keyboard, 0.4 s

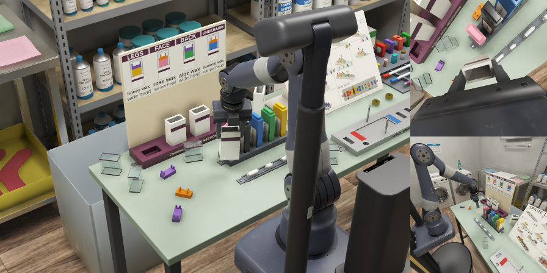R 55 1088 1508, -4 98 20, 100 2 9, 58. Base. Camera 1245, -1 59 81, 100 2 0

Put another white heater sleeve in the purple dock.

> a95 r11 w22 i1 q10 x8
